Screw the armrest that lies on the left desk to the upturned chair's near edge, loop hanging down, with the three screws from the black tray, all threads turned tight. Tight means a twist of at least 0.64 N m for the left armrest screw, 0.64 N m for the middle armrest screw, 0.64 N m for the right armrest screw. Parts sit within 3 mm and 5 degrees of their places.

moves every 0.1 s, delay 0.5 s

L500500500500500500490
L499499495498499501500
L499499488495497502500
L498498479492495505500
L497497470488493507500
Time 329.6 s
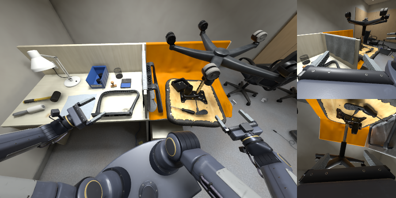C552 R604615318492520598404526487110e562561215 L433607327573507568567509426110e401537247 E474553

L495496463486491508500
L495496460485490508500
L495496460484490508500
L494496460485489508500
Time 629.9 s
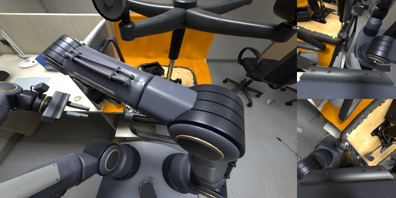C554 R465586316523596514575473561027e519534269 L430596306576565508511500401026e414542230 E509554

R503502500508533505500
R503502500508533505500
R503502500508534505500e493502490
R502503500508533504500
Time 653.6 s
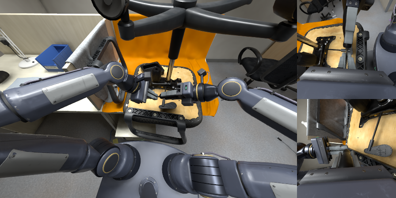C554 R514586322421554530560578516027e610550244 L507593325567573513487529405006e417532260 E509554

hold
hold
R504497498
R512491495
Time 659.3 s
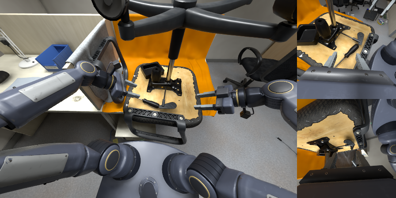C554 R552591318431564534455500410060e592542221 L484593335573564522528501404060e417533251 E509554

hold
hold
L500500500
hold
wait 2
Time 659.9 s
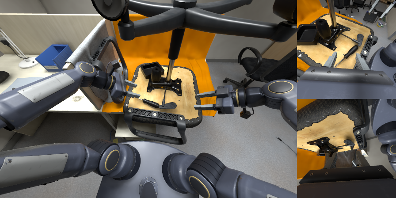C554 R552591318431564534455500410060e592542221 L484593335574564522528501404060e417533251 E509554

hold
hold
hold
hold
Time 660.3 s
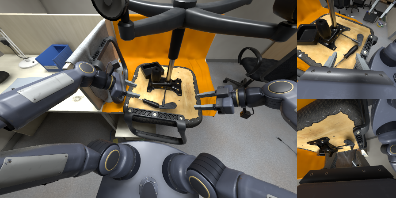C554 R552591318431564534455500410060e592542221 L484593335574564522528501404060e417533251 E509554

hold
hold
hold
hold
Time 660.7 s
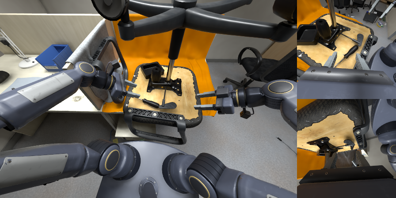C554 R552591318431564534455500410060e592542221 L484593335574564522528501404060e417533251 E509554

done
